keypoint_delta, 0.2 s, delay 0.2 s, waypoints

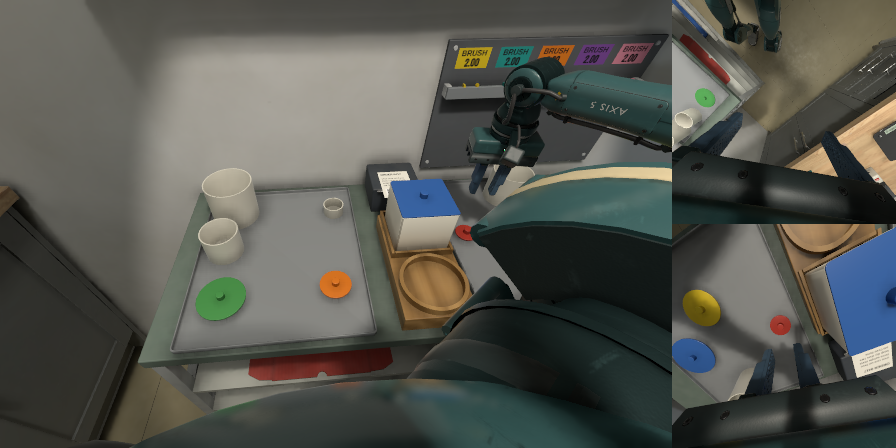R 299 378 481, 1 100 6, -99 0 13, 27. L -408 103 -31, 0 100 0, -76 0 -65, 110. Base. Head -40 45. Camera 1376, 0 71 71, 100 0 0

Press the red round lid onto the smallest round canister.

R510575509498500486498500488 L500499500 B500500500
